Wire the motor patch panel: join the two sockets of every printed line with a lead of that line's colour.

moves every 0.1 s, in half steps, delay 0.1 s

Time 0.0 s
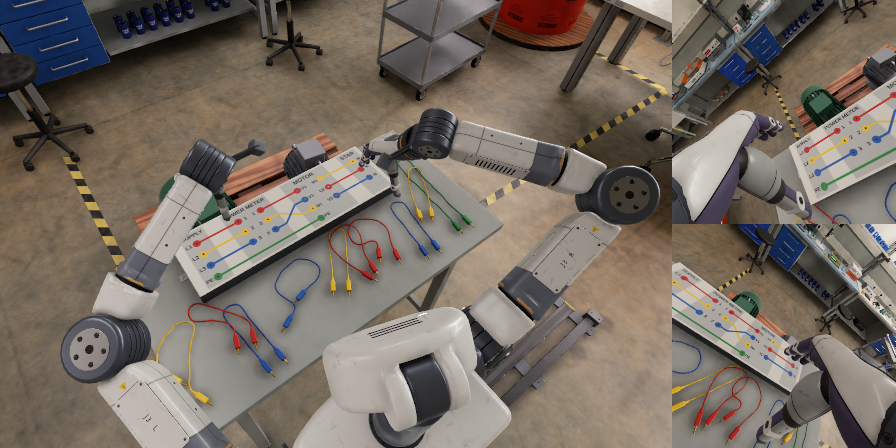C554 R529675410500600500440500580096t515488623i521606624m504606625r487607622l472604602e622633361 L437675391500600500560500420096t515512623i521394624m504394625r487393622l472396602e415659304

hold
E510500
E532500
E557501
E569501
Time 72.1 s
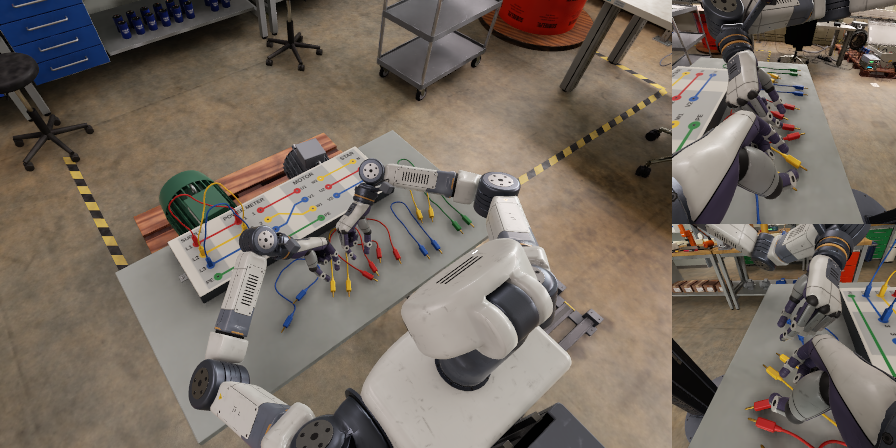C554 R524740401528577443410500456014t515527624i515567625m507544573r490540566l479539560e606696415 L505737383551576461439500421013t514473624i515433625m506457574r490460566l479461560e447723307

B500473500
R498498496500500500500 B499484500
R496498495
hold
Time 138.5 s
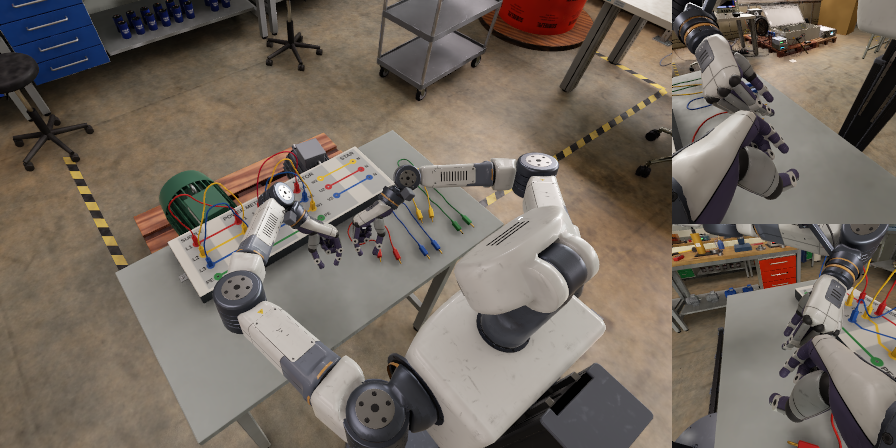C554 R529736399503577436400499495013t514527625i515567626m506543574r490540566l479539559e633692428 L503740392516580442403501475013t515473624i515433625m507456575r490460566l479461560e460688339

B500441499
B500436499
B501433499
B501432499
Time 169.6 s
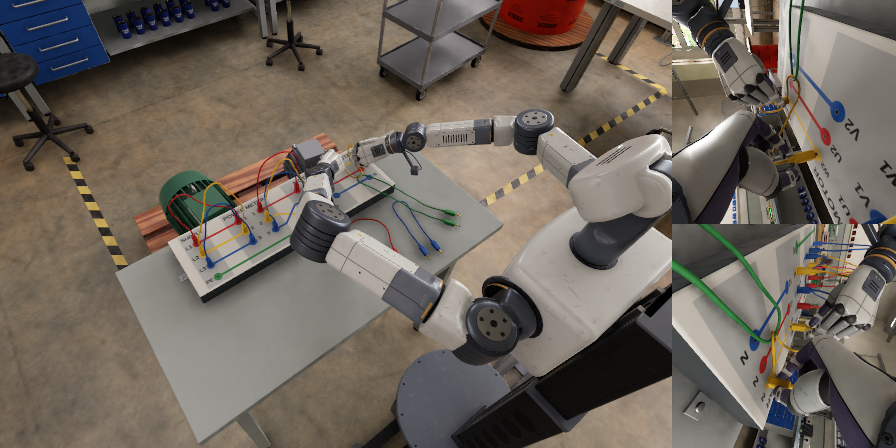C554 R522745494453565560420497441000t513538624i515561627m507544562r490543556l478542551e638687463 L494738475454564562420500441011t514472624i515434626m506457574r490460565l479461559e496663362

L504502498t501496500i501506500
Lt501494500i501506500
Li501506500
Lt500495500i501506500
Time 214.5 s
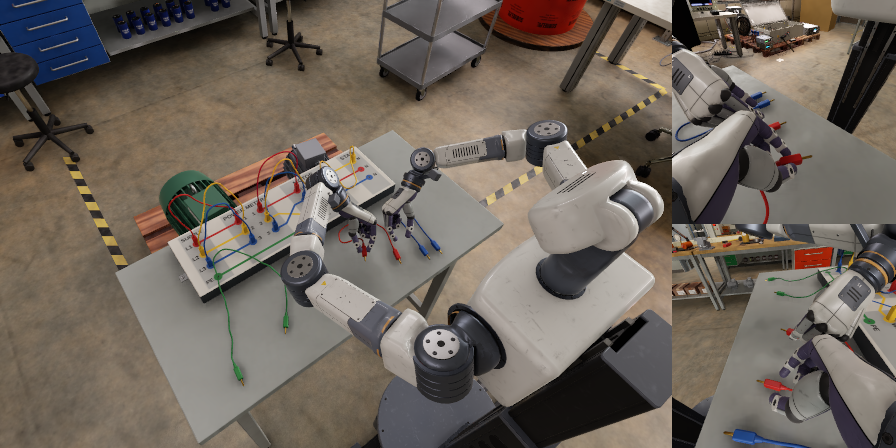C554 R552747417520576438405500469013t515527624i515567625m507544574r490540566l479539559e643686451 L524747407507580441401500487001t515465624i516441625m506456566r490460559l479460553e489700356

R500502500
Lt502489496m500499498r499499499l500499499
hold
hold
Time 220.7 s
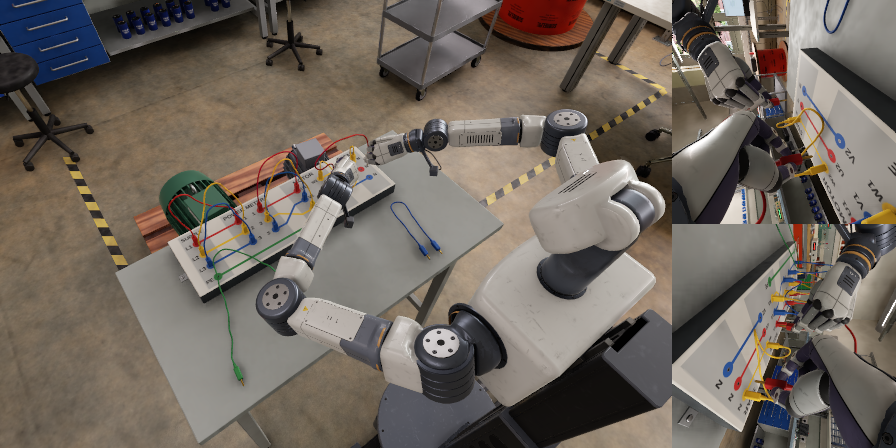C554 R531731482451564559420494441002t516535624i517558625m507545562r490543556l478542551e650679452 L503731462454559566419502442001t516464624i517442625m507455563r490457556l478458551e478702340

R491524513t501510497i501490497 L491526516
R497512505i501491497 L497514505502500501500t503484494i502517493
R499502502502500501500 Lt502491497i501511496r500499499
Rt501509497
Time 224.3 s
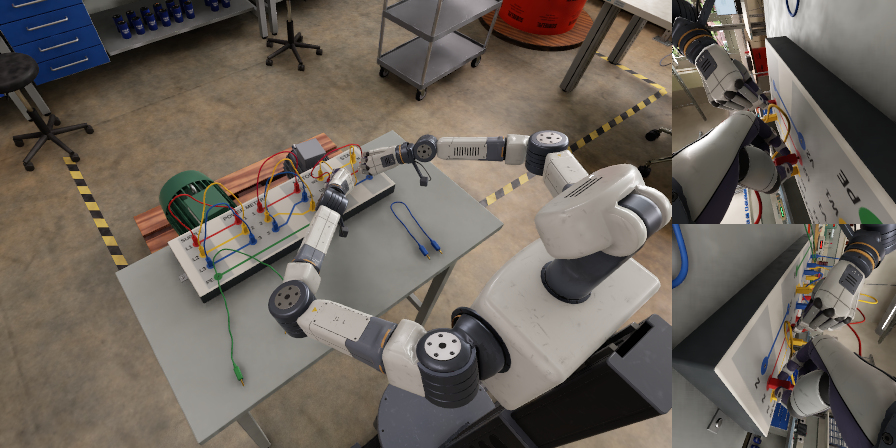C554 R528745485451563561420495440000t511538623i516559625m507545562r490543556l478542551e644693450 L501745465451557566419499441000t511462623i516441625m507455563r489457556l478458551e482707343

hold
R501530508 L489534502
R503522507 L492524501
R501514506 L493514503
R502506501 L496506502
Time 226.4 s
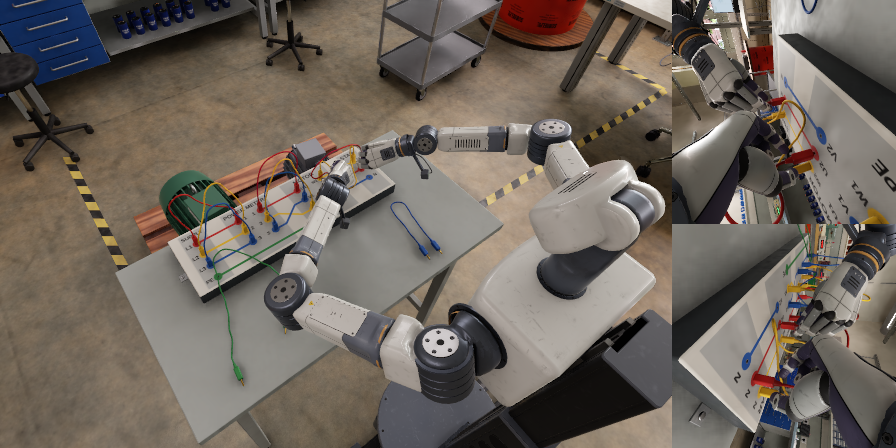C554 R528739486453565560420496441011t514529624i516565625m506544572r490540563l478540556e645685451 L501739466451559564419497441011t515471625i515434625m507456571r490459565l479461558e481703344

Rr500500502l500500502 Lm500500502
Rl500500501 Lm500500502
Rt500505500i500496500l500499501 Lt500494500i500505500
R502504501l501499501 L502502501
R500506503i501496500 L503502500t500494500i500505500
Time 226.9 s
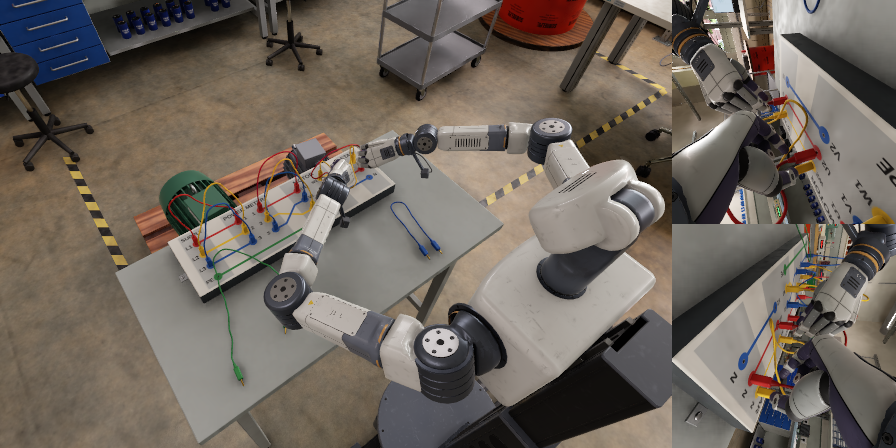C554 R528738486453565560420496440010t515530624i515565625m506543574r490540566l478540559e645685451 L501738466451559564419497441009t515470625i515435625m506457574r490460566l478461560e481703344

Rt500504500i501496500 L503502500t500495500i500505500
Rt500504500i500496500 Lt500495500i500505500
Rt500504500i500496500 Lt500499500i500506500
Rt500504500i500496500 Li501506500
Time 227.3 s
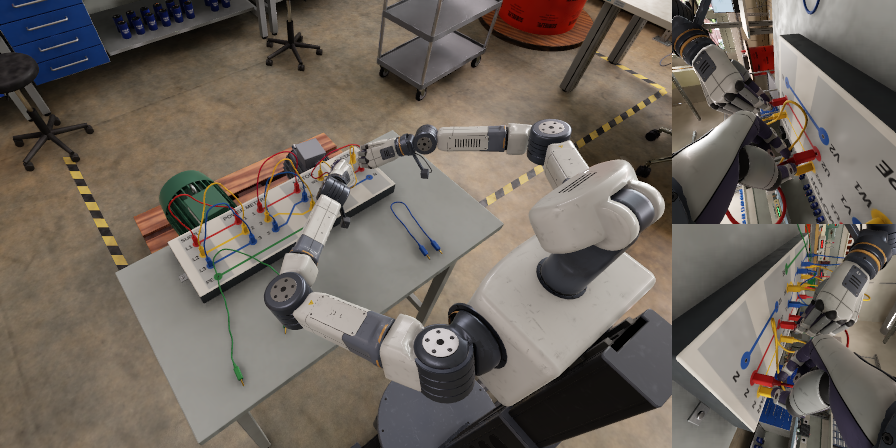C554 R528739486453565560420496440002t515535624i516560625m506544574r490540566l479539560e644685451 L501738466451559564419497441001t515464625i516441626m506457574r490460566l478461560e481703344

Rt500504500i501495500 Li501506499
R502502501t500504500i500501500 Lt501492498i501505498m500500499
Rt500502499i501496499 L500502500t501487496i501508496m500500497r500500497l501499498
R500504500t501509497i502489497m500500498r500500498l500500499 Lt502484495i502511495l501499497
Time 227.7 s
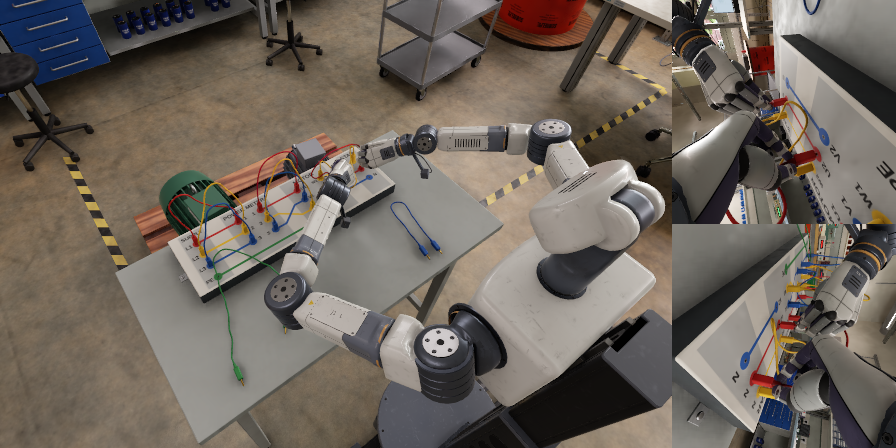C554 R528739486453565560420496440000t515538625i516557626m506544574r490540566l479539560e645685451 L501738466451559564419497441000t514465625i516446626m506457574r490460566l478461560e481703344

R499508502t502514495i503483494m500500497r500500497l501500497 L497506500m500500497r500500497
R500512503t502516494i503482493m500500497 L497512500i502512496m500500497r500500497l501499497
R502518504m500500497r500500497l501501497 L496518499t502485495i502513495m500500497
R502526504m500500497r500500497l501500497 L496526499t503484494i503515494m500500497r500500497l500500498
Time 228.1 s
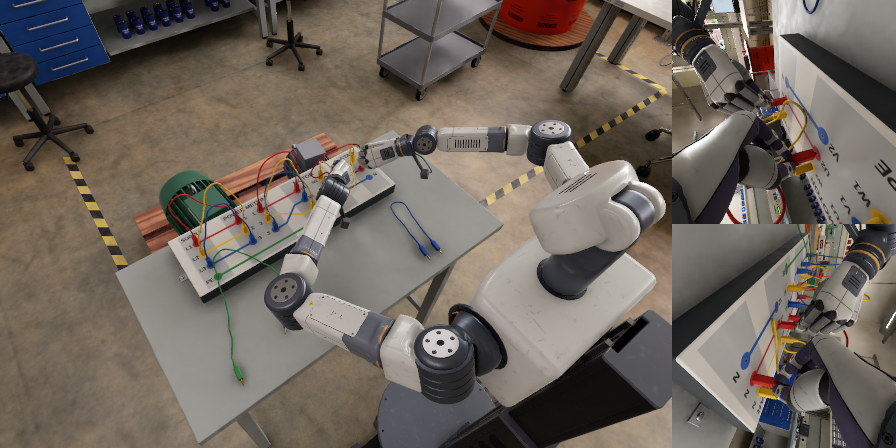C554 R528739486452564560420496440000t515540624i517556626m506544572r490540564l479539558e644686451 L501738466451559564419497441000t514462624i516445625m506456571r490460563l479460557e481703344

R503534507m500500497 L494532501t503483494i503517493m500500497r500499497l500500498
R503540507m500500497r500500497l500500498 L492538501m500500497l500500498
R504546508 L492546501m500500497r500499497l500499498
R503552510m500500497r500501497l500501498 L490552500
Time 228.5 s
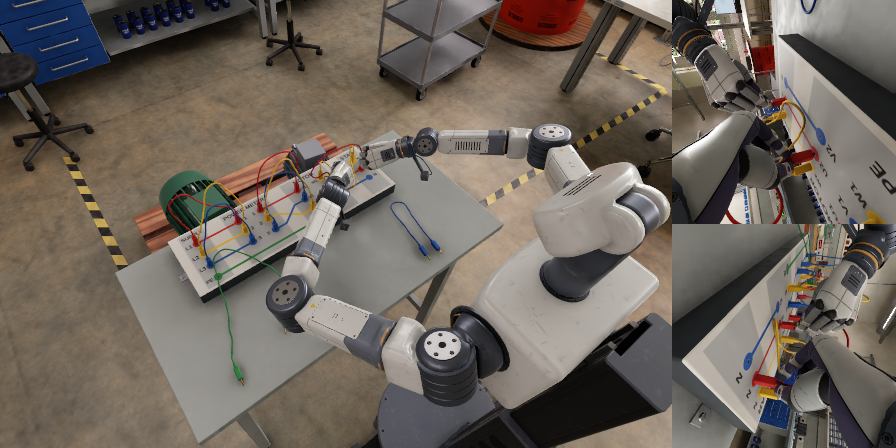C554 R528740486451563561420495441000t512541624i517557626m506544568r490540560l479539554e644688451 L501739466451557565419498441000t512461624i516445626m506456567r490459559l479460553e482704344

R502552511 L489552502m500499497r500499498l500499498
R502552511m500500497r500501498l500501498 L489554502
hold
R502552511496500492500 Lr500499499
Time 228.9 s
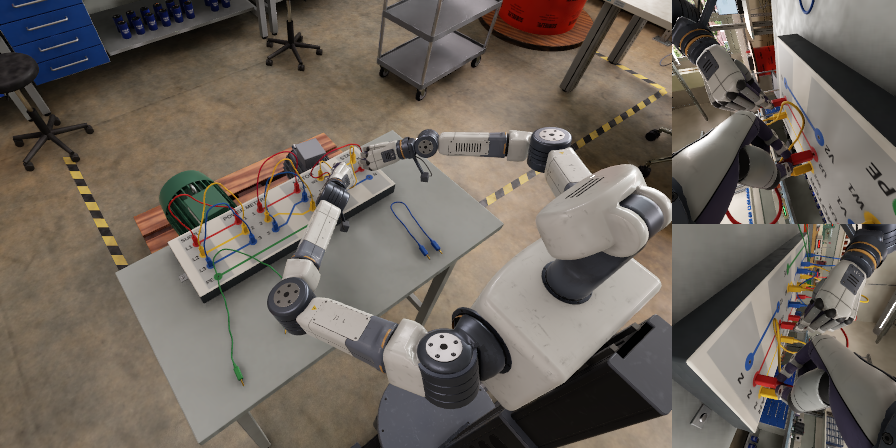C554 R528740486450562561420494440000t511541624i516557626m506544565r490540558l479540552e644690450 L501739466451556567419499441000t511461624i516444626m506455563r490458556l478459551e482705344

Rm500501499r499501499l500501499
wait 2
Rr500502499 L485556504
L482558504
L482554504
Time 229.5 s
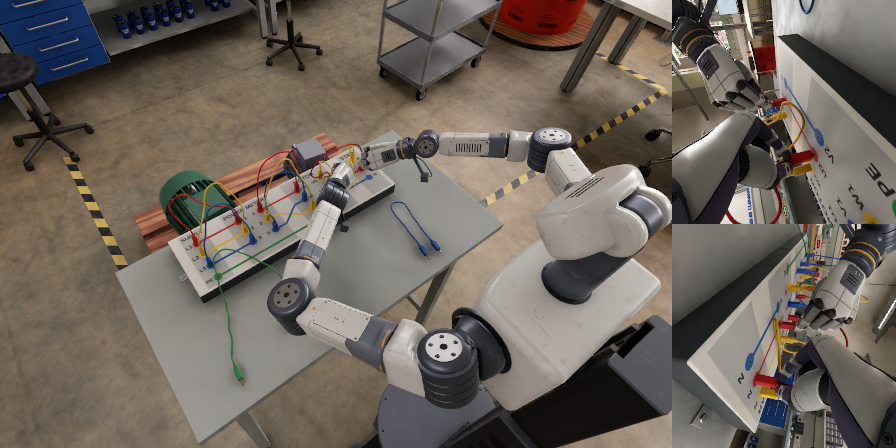C554 R528740486450562561420494441000t511541623i516557626m506545563r490542556l478542551e645690450 L501739466451556567419499441000t511461624i516444626m506455563r490457556l478459551e482706344

L482556504
L482558504
hold
hold
R501538508 L486540502t505488497i502513496
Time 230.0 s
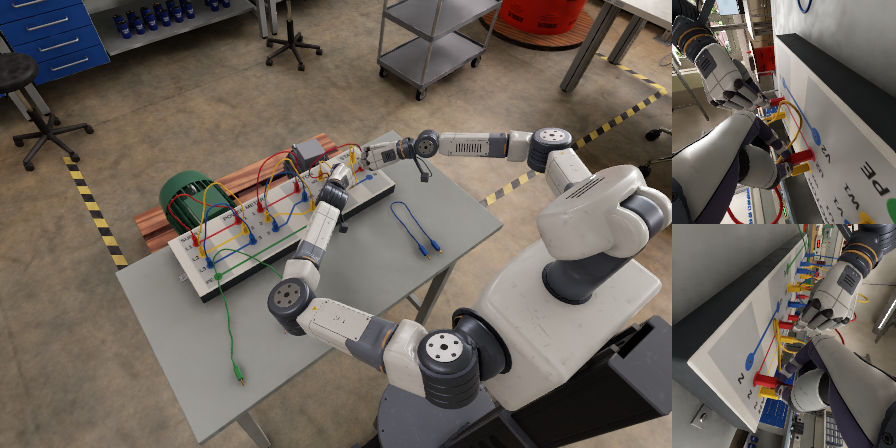C554 R528740486450561561420494441000t511541623i516557626m506545563r490543556l478542551e644690450 L501740466451556567419499442000t511461624i516444626m506455563r490457556l478459551e482705344

R501522506e499482504 L490524503t505492498i502509497m500500502r500500502l501500502
R500508503e498474506 L495508504t505492498i502510497m500501503r500501503
R500498500e499474504 L499494502t504491497i502511496m500500502r500501502
R501496498t503508497i501488495m500500502r500499502l500499501 L500492500t503495498i501506498m500500502r500501502l500500501
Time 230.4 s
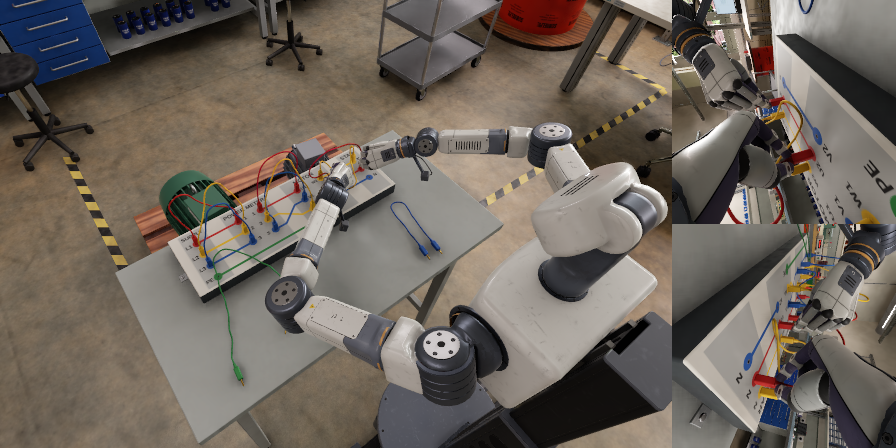C554 R528739486452563560420495441000t513541624i517557626m506545563r490543556l478542551e645687451 L501740466451558565419498441000t512461624i516444626m506455565r490458558l479459552e481705344

Rt502496499i499501498m500497504r500498506l501499503 Lt502504499i499497499m500499504r500500504l500500503
Rt501488500i498509499m500499509r500499506l501498507 Lt502510500i499490500m500501507r500501504l501502505
Rt501487501i498510500r500498508l500499505 Lt501511500i499489500m500501506l500501503
Rt500490501i498509501m500501505r500499505l500499503 Li499492500m500501504r500500502l500500502
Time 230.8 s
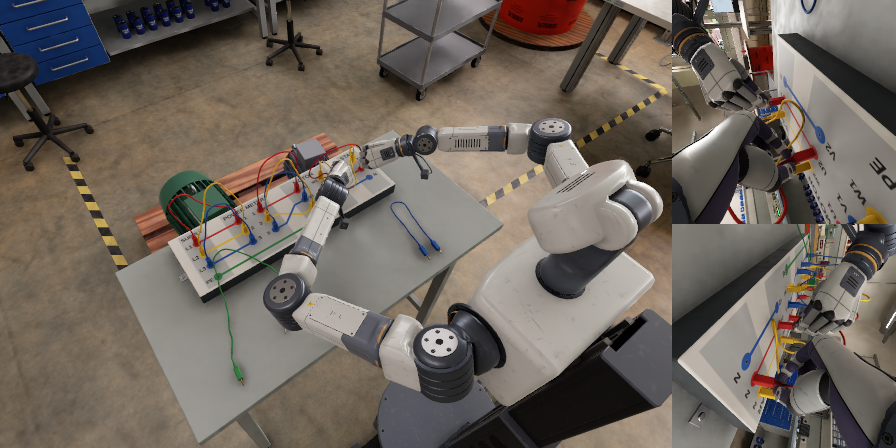C554 R528739486452565560420496441000t515536623i516559625m506543568r490541561l479540554e645685451 L500739466451559564419497441002t515465624i516441625m506455569r490459562l479459556e481704344

Rt500496500i499504500m500500502r500499503l500500502 Lt500503500m500500502r500500502l500500502
Ri500501500m500500502r500500501
Rl500500502 L501502498m500500501r500500502
R506498492 L506498492r500500502l500501501
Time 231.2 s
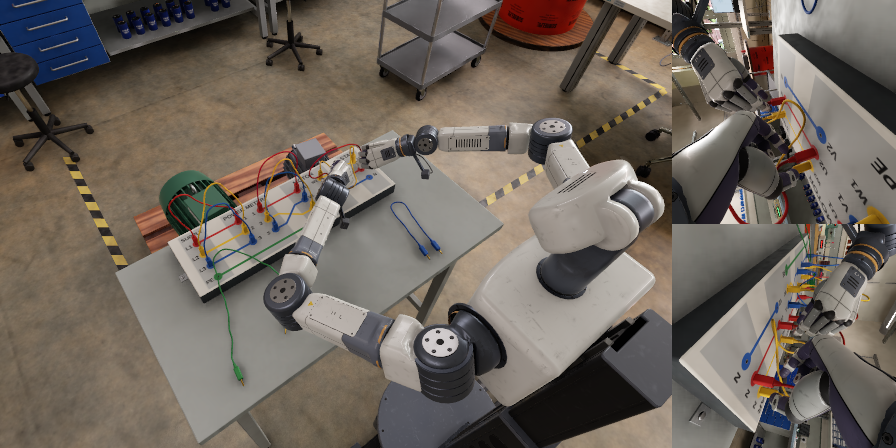C554 R528739486453565560420496441013t515527624i515567625m506544573r490540566l478539558e645684451 L501739466451559564419497441013t515473624i515433625m506456574r490459564l479460558e481703344

R516492482 L513494482
R530482468 L526484464r500501501
R543474454i500499500 L537474448
R554468445497500498500 L543466437497500498500
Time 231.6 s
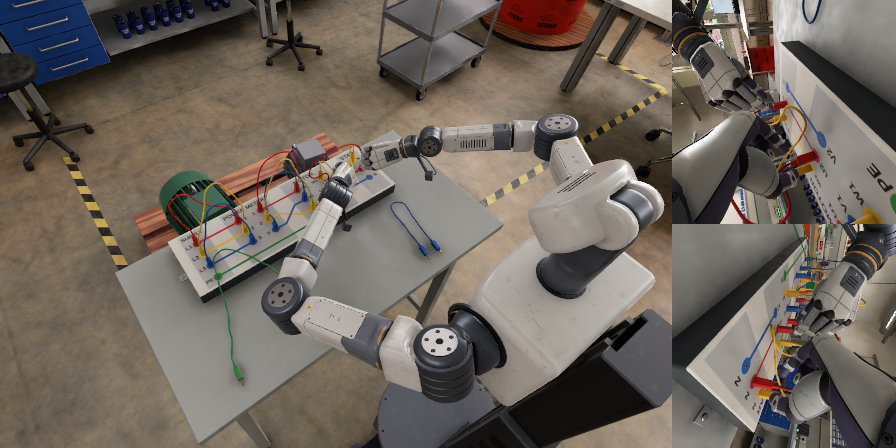C554 R532737482453564560420496441013t515527624i515567625m506544574r490540566l478539559e649680452 L503737462451559564419496441013t515473624i515433625m506456574r490459566l479461559e480704341

R558468443490500493500l501500500 L547468438489500495500
R556476452481502489500e550470492 L549478449481502489500
R552488458474502484500 L549488462474502484500
R547496465470502481500 L548494470468504482500
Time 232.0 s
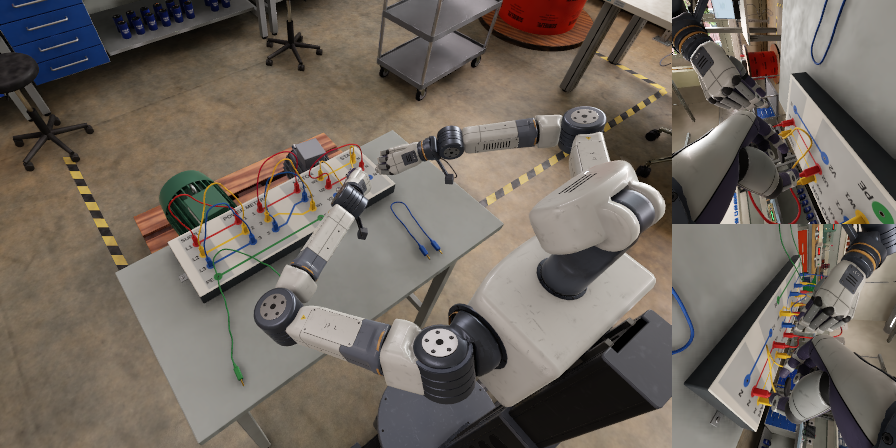C554 R544730470456570556419496441013t515527624i515566625m506544574r490540566l479539559e661673450 L513731449454566560419496442013t515473624i515433625m506456574r490460566l479461559e477703336

R544498465466502478500 L550498474467504481500
R544498465466502478500 L549498476467504481500
R544500465468502480500 L550500474466502478500e510478531
R546500466468502480500 L547498475466502478500
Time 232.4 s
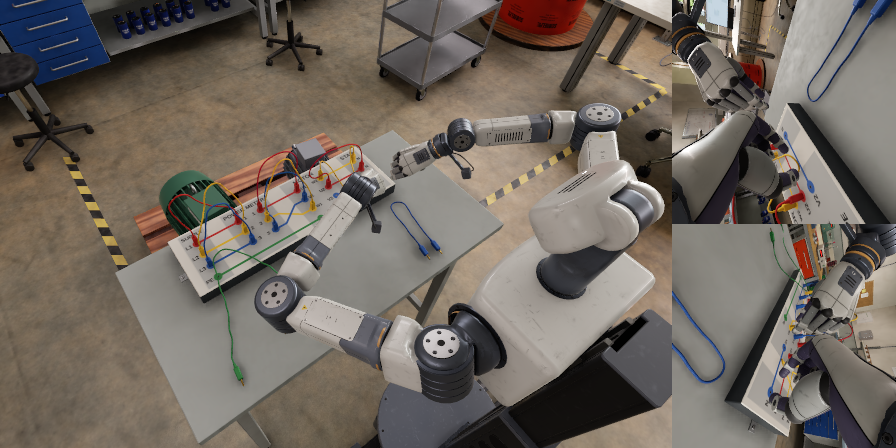C554 R554730462468587538417494444013t515527624i515566625m506544574r490540566l479539559e667670448 L525730442465583543417494445013t515473624i515433625m506456574r490460566l479461559e477699341

R546500466466502478500 L547500475467504481500
R545502468466502478500 L547502475467504481500
R543502467469502478500e511492495 L549500476467504481500
R546502466469502478500e511492495 L549500476468502480500
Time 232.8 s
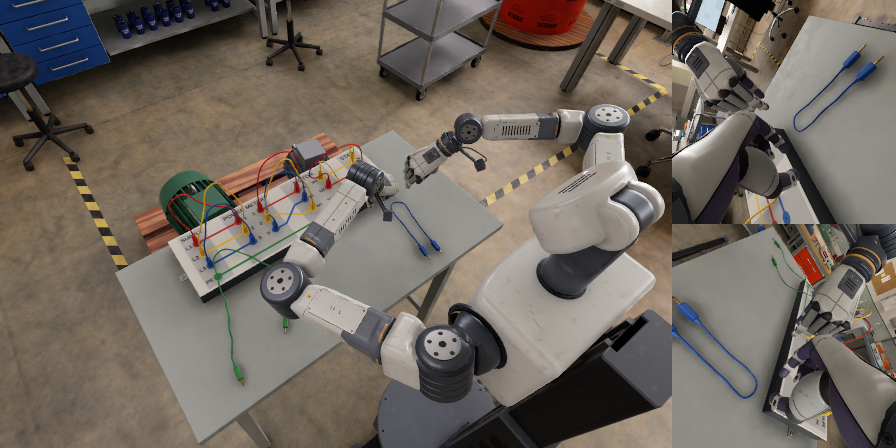C554 R564731455481596518416494446013t515527624i515566625m506544574r490540566l479539559e671670447 L534731436478594524415493448013t515473624i515433625m506456574r490460566l479461559e480696348

R545502468466502478500e507498497 L547502475468502480500
R541508470466502478500 L546506476467504481500
R537514472468502480500 L544512480467504481500
R533522477468502480500 L538522481467502481500
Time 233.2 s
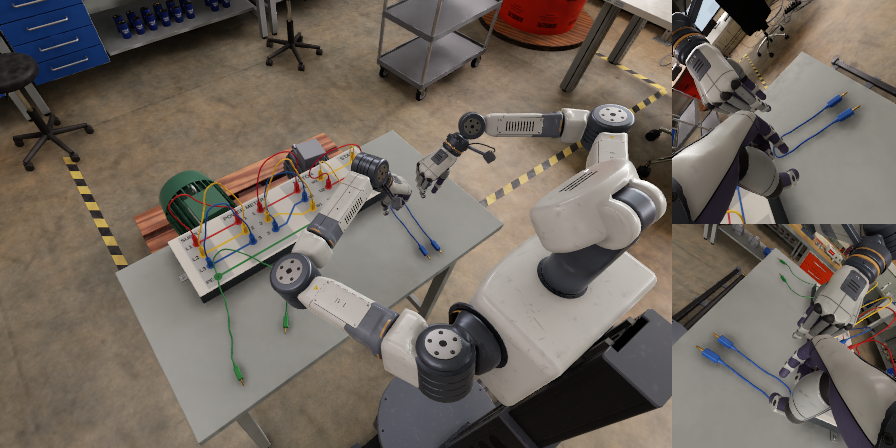C554 R574731446497600494414495449013t515527624i515566625m506544574r490540566l479539559e672669446 L545731430493600500413494452013t515473624i515433625m506456574r490460566l479461559e485696353

R528526481469502478500 L533528484468502480500
R527530480467502477500 L532534486466504478500
R528530481468504480500 L530536485466504478500
R528530481468504480500e487514505 L529536486467502481500
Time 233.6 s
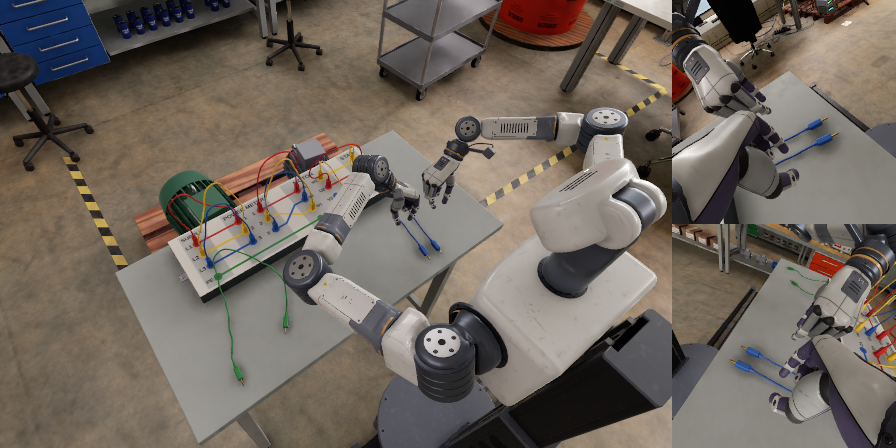C554 R582736440512595471413497451013t515527624i515566625m506544574r490540566l479539559e670673447 L554736425507597476411495455013t515473624i515433625m506456574r490460566l479461559e492702358

R528530481468502480500 L529536487468502482500
R523524485474500481500 L529534486471504482500
R518520486480500486500 L526532487473504483500
R511514491489502492500 L519524491479502488500
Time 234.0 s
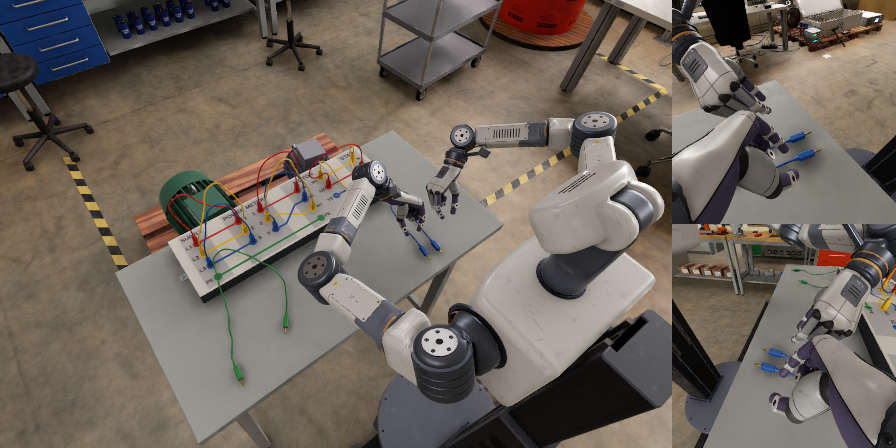C554 R589742435527581448411499454013t515527624i515566625m506544574r490540566l479539559e667676448 L562744420521584450409498459013t515473624i515433625m506456574r490460566l479461559e499709361

R505508496493502495500 L512516494487500493500
L505508496494500498500
hold
hold
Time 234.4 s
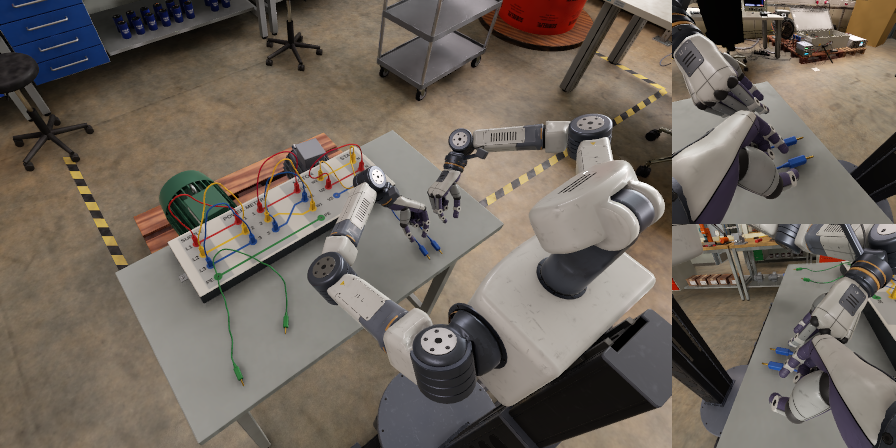C554 R591744434529576442411500455013t515527624i515566625m506544574r490540566l479539559e667678448 L565748418525576441408499460013t515473624i515433625m506456574r490460566l479461559e503712363

hold
L511512495501498498500
L520526490501494498500
L525538486500494500500e500520486
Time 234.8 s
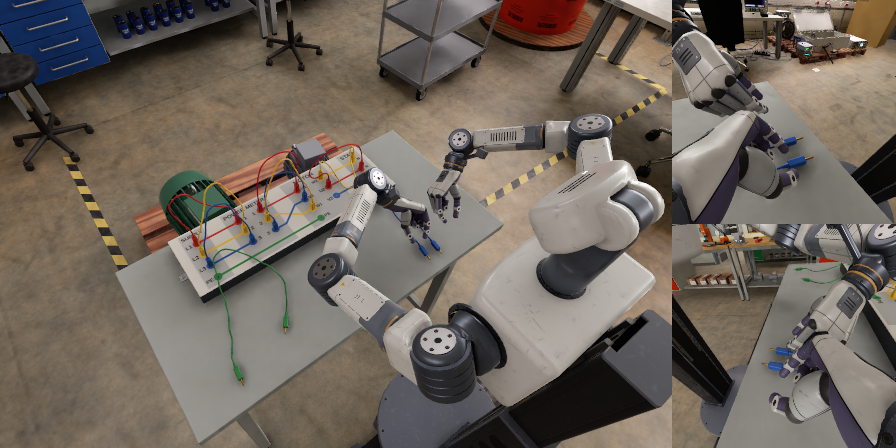C554 R591744434529576442411500455013t515527624i515566625m506544574r490540566l479539559e667678448 L566748418526577441409500459013t515473624i515433625m506456574r490460566l479461559e504712362

L522542486500494500500e502518487
L514534490
L505522496
hold
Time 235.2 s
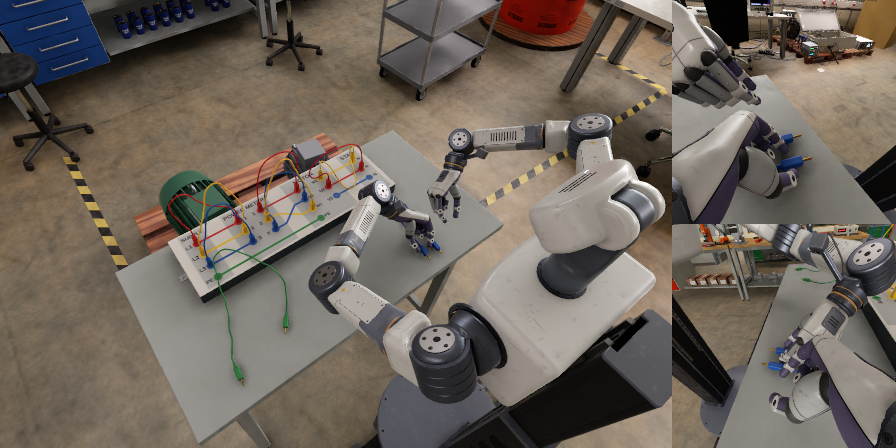C554 R591744434529576442411500455013t515527624i515566625m506544574r490540566l479539559e666678448 L571757415528576442410500456013t515473624i515433625m506456574r490460566l479461559e504717360

hold
Lt499494500i500505500
Lt500498500i501502500
Lt501490497i502510497m500500498r500499498l500500499
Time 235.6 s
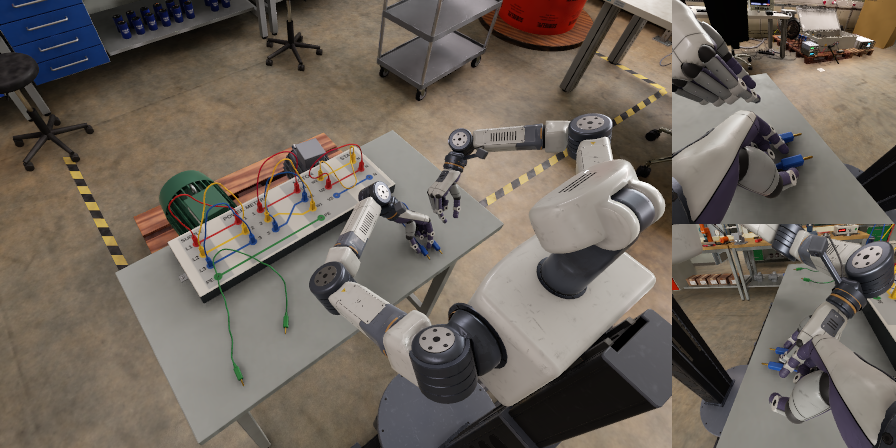C554 R591744434529576442411500455013t515527624i515566625m506544574r490540566l479539559e666678448 L571758415528577442410500456010t515471624i515435625m506456574r490460566l479461559e504717359

Lt501481494i503519494m500500497r500500497l501500497
Lt502476491i503523491m500500497
Lm500500497r500500497l501499497
Lm500500497r500500497l501499497
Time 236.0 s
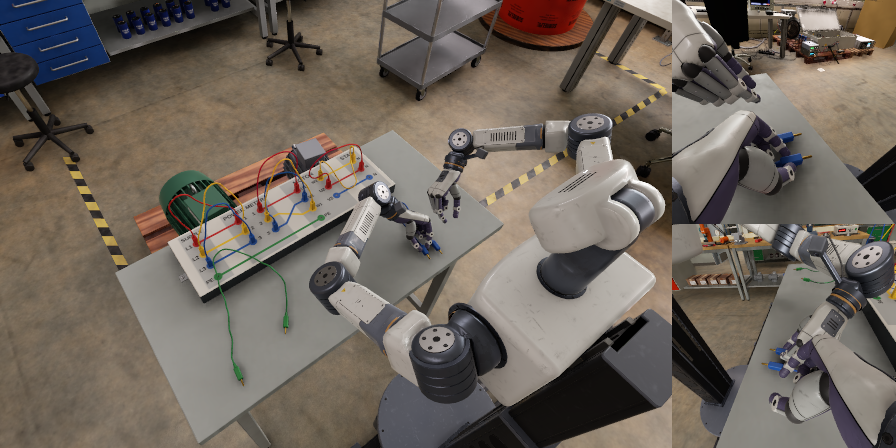C554 R591744434529576442411500455013t515527624i515566625m506544574r490540566l479539559e666678448 L571758415528577442410500456000t515464623i516442624m507456571r491460563l479461557e504717359

L498490499m500500497
R498502499 L492476494i504520492m500500497r500500497l500500498
R483506486500498500500 L471462482m500500497l500500498
R467512471500496500500 L450456470m500500497r499500497l500500498
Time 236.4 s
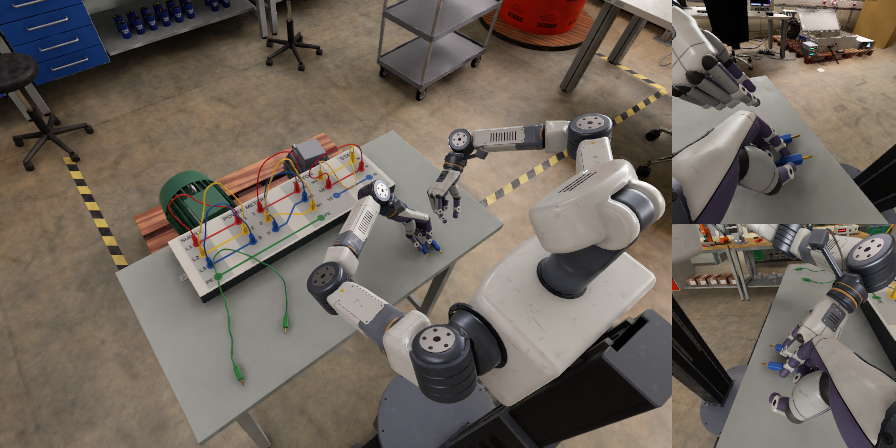C554 R590744433529576442411500455013t515527624i515566625m506544574r490540566l479539559e666678448 L570754414528577442410500456000t515464623i518442624m507456567r491460560l479460554e503716359

R455516460502494501500 L441460465
R453518459e461506509 L449472468t506481493i498519491m500500497r500499498l500499499
R470512474500498500500 L470484481
R489504492 Lt508481493m500499498l500499499
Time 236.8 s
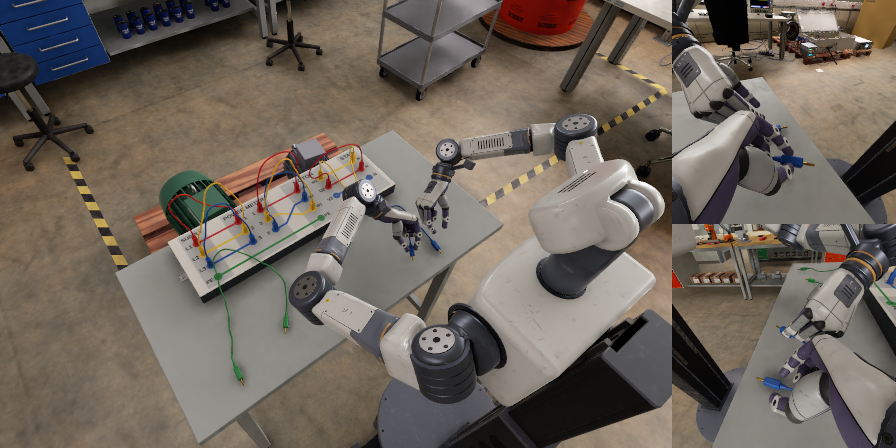C554 R581747425531577444413500451013t515527624i515566625m506544574r490540566l479539559e659680450 L558747408529577443410500456000t512464623i519442624m507456564r490460557l479460552e494714352

R500502500 Lt508479492r499499499l500499499
hold
hold
Li503518492r500498499
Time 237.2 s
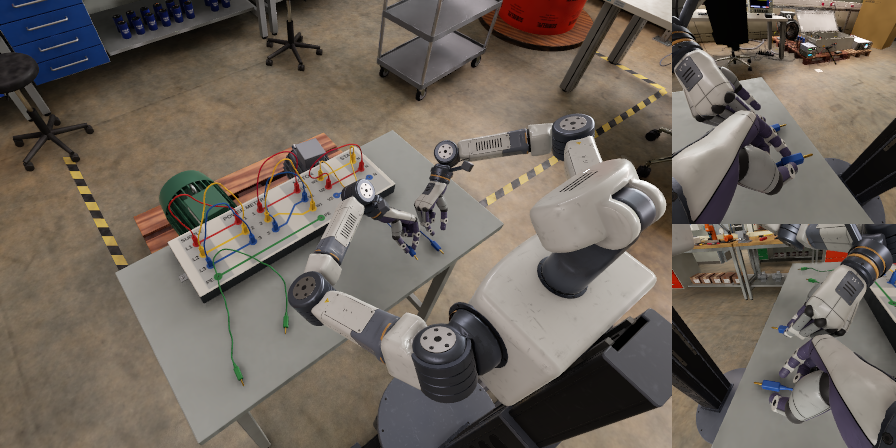C554 R581748425531577444413500451013t515527624i515566625m506544574r490540566l479539559e658680450 L558747407528577442410500456001t517465623i517443624m507455563r490459556l478458551e493714351

hold
R501502498500498500500
R500512490500494500500
R496526478500492500500
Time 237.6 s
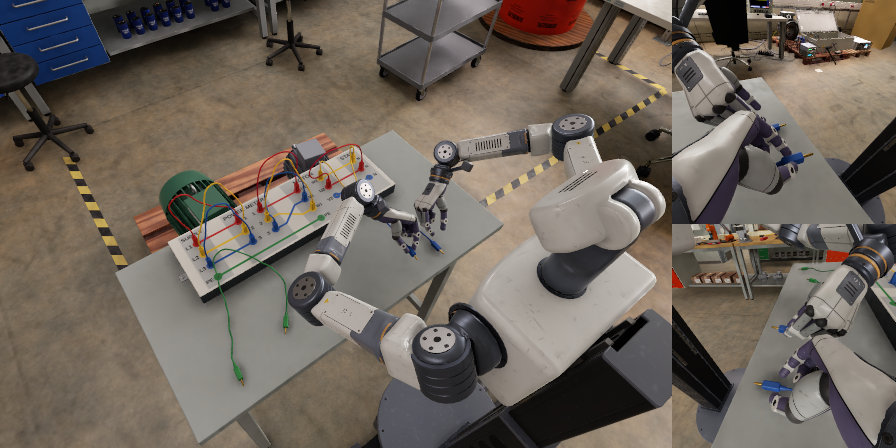C554 R581748425532577444413500451013t515527624i515566625m506544574r490540566l479539559e658680450 L558747407528577442410500456001t518464623i518442624m507455563r490457556l478458551e493714351

R496538475500492500500 Lt502479491i502519491
R497540476502492501500
R499532484
R502520494500498500500
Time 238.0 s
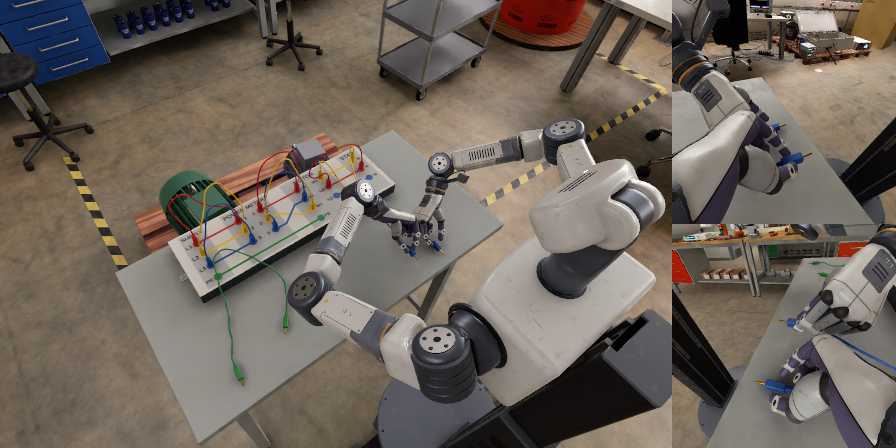C554 R580756420535577447416500445013t515527624i515566625m506544574r490540566l479539559e654684450 L558747407528577442410500456001t518464623i516442624m507455563r490457556l478458551e493714351

hold
R500502500
Ri500499500 Lt501480492
Rt500505499i501494498m500500499r500500499
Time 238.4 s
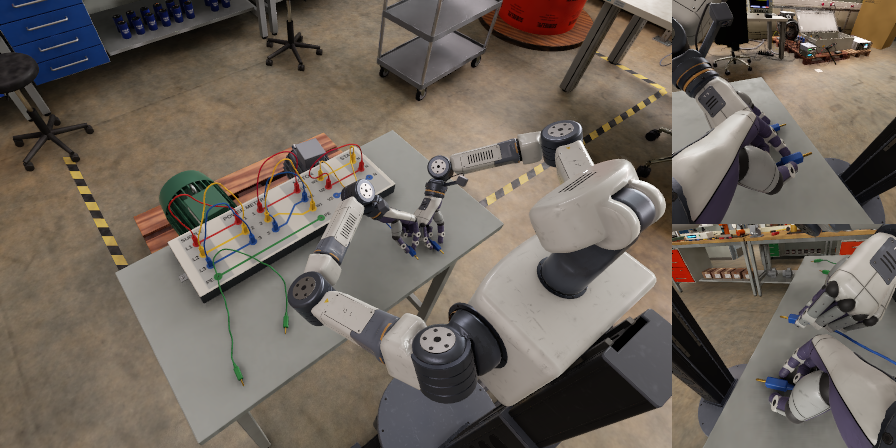C554 R580758419535577446416500445013t515527624i515566625m506544574r490540566l479539559e653685450 L558747407528577442410500456001t518464623i516442624m507455563r490457556l478458551e493714351

Rt500510498i501489497m500500497r500500497l500500497
R500494500t500512497i501489497
R500480500t501511497i501490497m500500497r500500497l501500497e503484502
R503462502m500500497r500500497l501501498e510474503
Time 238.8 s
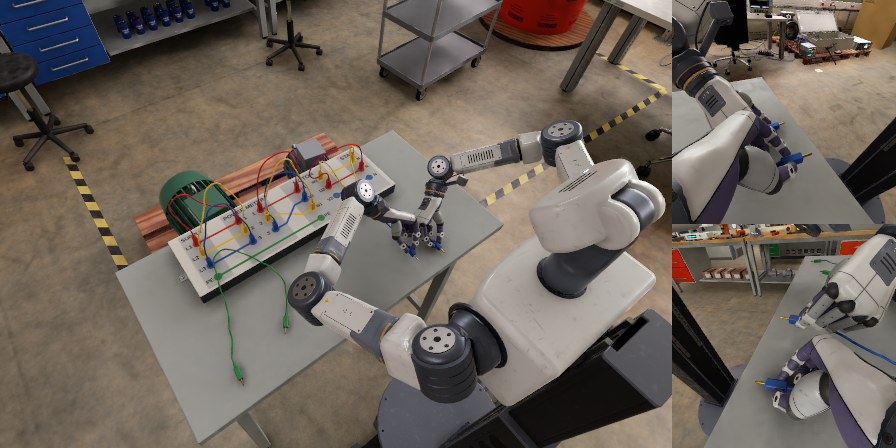C554 R580757419535577446416500445002t515534623i516558623m506544571r490540563l479539557e653685450 L558747407528577442410500456001t517464623i516442624m507455563r490457556l478458551e493714351

R508446506t501510497i502490497m500500497l501501498e520474500
R508450506t501511497i502489497m500500497r500500497l500500498e521478498
R505472503t501512497m500500497l500500498e510484500
Rt501513496i501488496m500500497r500501497l500500498
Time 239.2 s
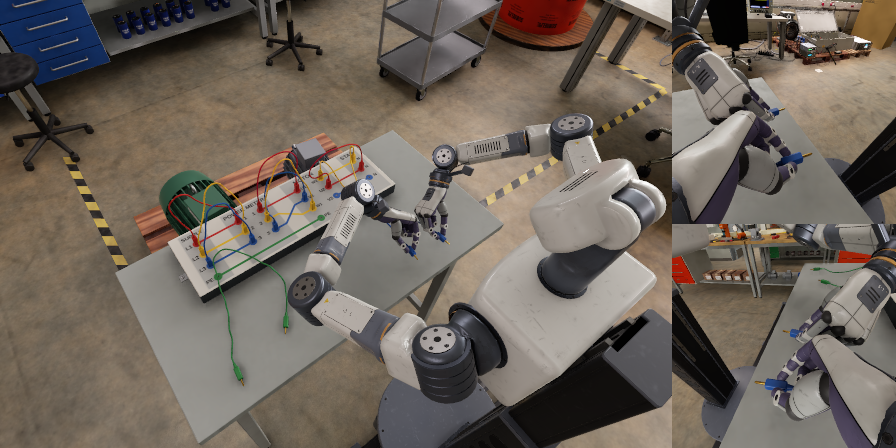C554 R582747420535577447416500445002t515534623i517558624m507544568r490540560l479540554e657680450 L558746407528577442410500456001t517464623i516442624m507455563r490457556l478458551e493714351

R500498500t502514496i502486495m500500497l500501498
Rt502515495i503485494m500500497
R500500500i503484494m500501498r500501498l500501499
Rt502516495m500501498l500501499
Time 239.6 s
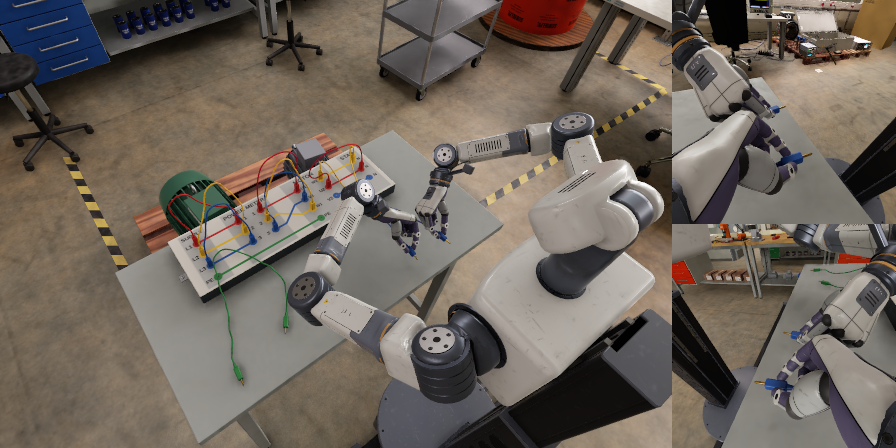C554 R582746420535577447416500445001t515535623i517558624m507544564r490541558l479541552e657679450 L558747407528577442410500456001t517464623i516442624m507455563r490457556l478458551e493714351

Ri502483493r499501499
Rt502514495i502486494r499502499 Lt500484494i503516493
Rt501513496i501487495 Lt499486495i502514495
Rt501511496i501489496 Lt500488496i502512496
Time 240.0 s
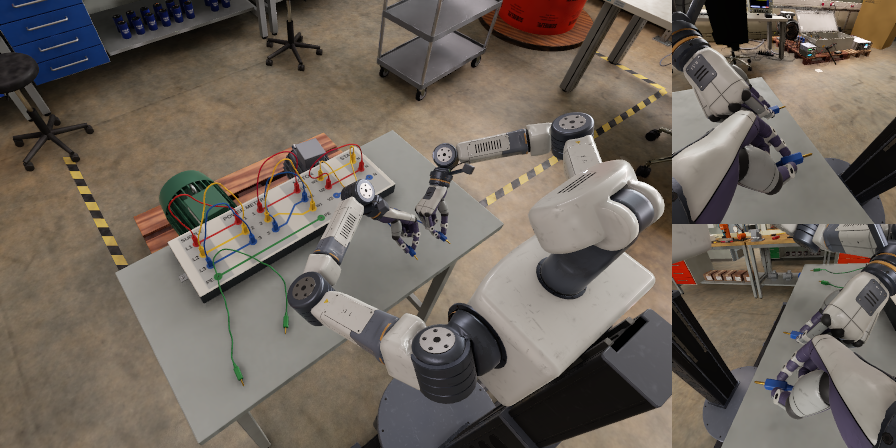C554 R582746420535577446416500445002t515535623i517557624m507545562r490542556l478542551e657679451 L558747407528577442410500456001t516464623i517442624m507455563r490457556l478458551e493714351

Rt501511497 Lt501489496i502511496
Rt502510497i502490497 Lt502490497i502510496
Rt501510497 Lt501491497
hold
